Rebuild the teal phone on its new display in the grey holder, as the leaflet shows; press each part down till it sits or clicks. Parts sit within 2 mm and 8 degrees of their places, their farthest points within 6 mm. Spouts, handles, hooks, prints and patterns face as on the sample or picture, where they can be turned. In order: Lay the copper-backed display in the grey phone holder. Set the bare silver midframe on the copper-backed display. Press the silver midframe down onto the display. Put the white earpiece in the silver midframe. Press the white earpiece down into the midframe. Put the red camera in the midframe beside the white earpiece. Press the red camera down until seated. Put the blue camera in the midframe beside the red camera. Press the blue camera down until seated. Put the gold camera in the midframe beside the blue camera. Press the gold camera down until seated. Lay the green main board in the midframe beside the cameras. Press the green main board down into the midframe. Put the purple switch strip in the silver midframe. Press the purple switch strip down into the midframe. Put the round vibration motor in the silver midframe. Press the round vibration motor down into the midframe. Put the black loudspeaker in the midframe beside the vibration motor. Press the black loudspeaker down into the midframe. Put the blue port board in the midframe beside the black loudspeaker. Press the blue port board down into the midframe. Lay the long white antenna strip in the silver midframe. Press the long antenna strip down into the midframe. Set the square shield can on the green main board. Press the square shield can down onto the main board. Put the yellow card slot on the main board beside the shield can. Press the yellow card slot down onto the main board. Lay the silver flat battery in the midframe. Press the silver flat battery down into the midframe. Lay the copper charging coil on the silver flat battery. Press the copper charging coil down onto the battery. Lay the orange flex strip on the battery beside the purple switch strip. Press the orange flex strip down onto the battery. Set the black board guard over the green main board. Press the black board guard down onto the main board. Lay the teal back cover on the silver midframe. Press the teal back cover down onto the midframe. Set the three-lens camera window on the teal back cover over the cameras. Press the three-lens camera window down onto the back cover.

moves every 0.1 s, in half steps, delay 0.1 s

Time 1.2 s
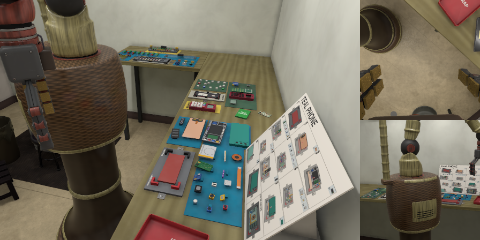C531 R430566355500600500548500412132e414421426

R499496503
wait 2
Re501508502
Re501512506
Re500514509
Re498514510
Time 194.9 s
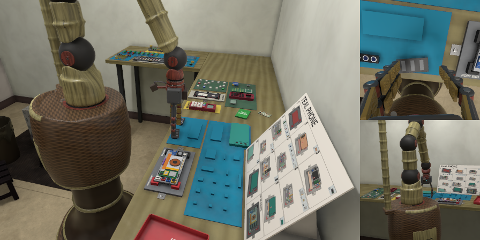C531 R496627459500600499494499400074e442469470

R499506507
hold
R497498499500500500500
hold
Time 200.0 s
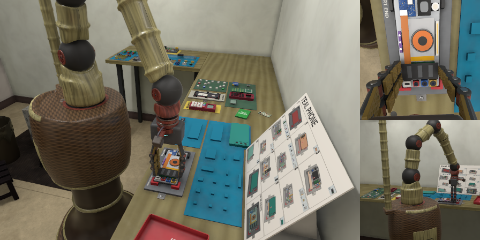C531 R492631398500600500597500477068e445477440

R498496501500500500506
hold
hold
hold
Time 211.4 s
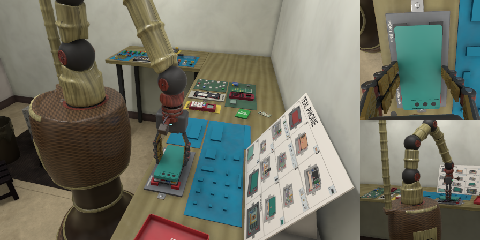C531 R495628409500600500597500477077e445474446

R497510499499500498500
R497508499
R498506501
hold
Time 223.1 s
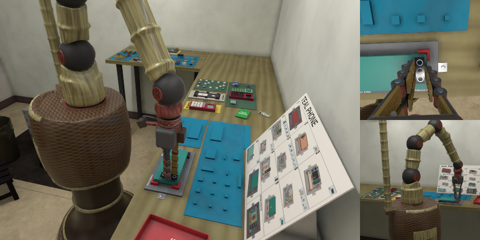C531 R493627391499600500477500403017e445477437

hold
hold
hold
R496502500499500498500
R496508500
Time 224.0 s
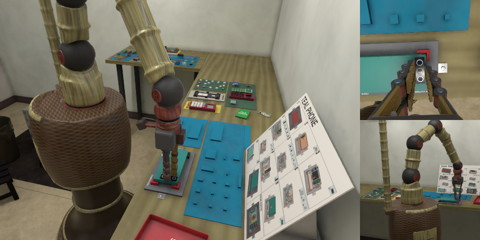C531 R492628391500600499477499403017e445478437

hold
hold
R498500501500500500510
R498498501500500500506
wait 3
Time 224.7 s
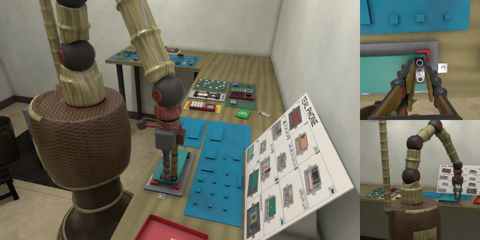C531 R492629391500600500477499403020e445478437

R498494501
R498486501
R498482501
R496484502
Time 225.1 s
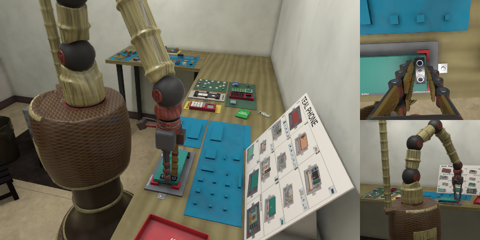C531 R493628391500600499477499403023e445477437

R496492502
hold
hold
hold
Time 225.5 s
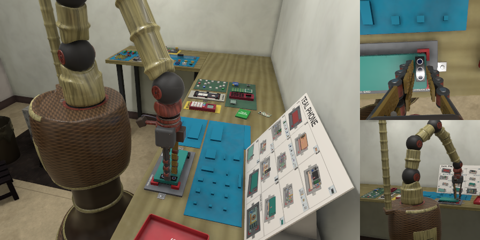C531 R493626391500600499477499403023e444476438

hold
hold
R495496503
hold
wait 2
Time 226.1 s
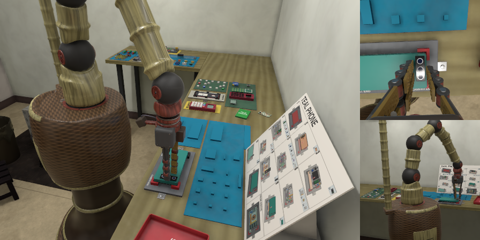C531 R492626391500600499477499403023e444476438

R499498503504500498477
R501496506505500497500
R501498506508500498500
R498500505508500498500
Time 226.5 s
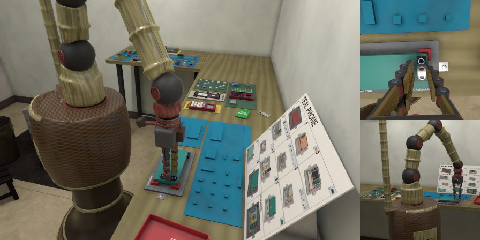C531 R493626392501600502477502403023e444476438

R497502504
R498502501505500497500
R498504501
R498508501
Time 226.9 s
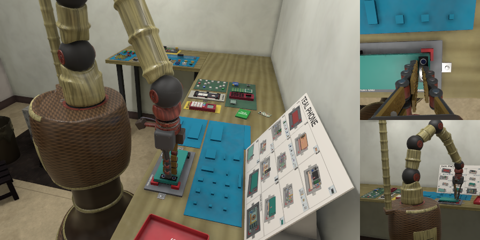C531 R493627392501600506477507403003e444477436

R495520504
R492530506
R489540510
R489544510
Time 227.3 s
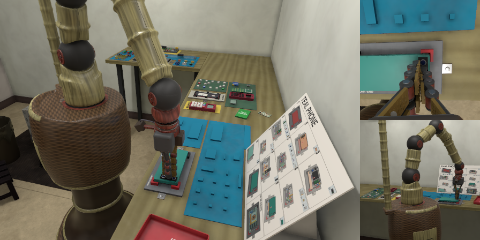C531 R492629392502600506477506403000e445478435

R489542510
R491534509
R495516504
R497500504
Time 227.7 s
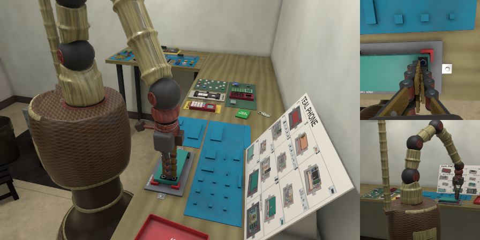C531 R492629392503600506477506403000e445479435

R499498503
hold
R497498504
hold
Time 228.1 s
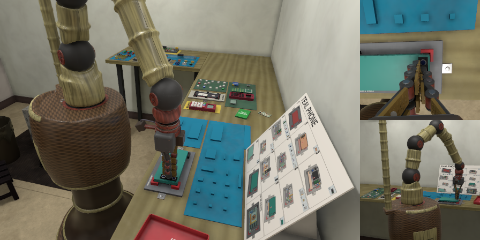C531 R493629392501600507477507403000e445478435

hold
hold
hold
R498496501
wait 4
R496474502498500501540
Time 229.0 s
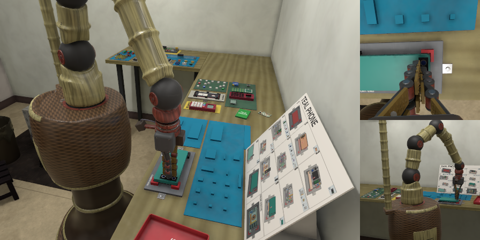C531 R493628392502600507477507403000e445478435

R495450503496500500540
R492424515494500501540
R486414531494500501540
R485414543495500503540
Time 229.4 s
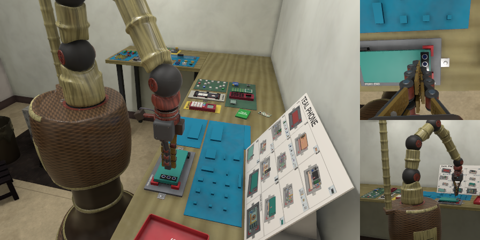C531 R492618394501600504477504403000e441473440

R482424546496500502540
R485440543496500502540
R487452533498500501540
R491472519498500501540
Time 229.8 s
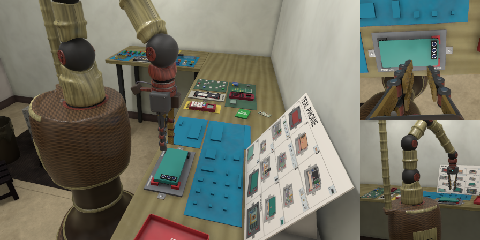C531 R489604402501600500477500403031e432465452

R494488507501500502540
R498498501501500502540
R498498501502500499540
R496496502500500500538
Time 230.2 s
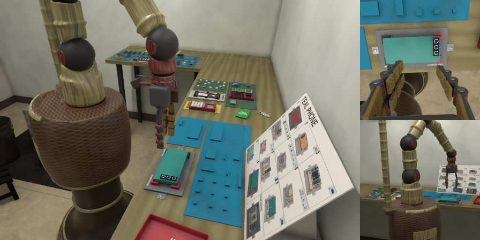C531 R489602404500600500477500403067e430463455

hold
R498496501500500500500
hold
hold
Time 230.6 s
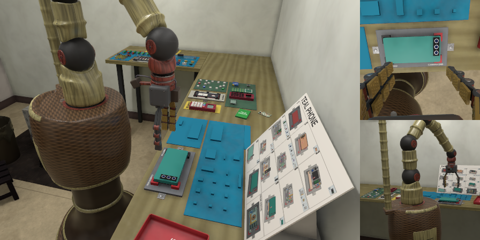C531 R488602404500600500477500403100e429463455

hold
hold
hold
hold
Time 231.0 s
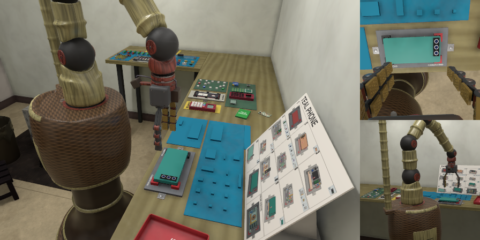C531 R488602404500600500477500403100e430463455

hold
hold
hold
hold
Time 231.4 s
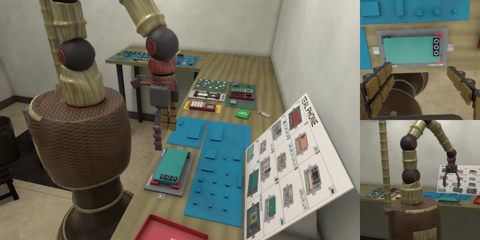C531 R489602404500600500477500403100e430463455

done
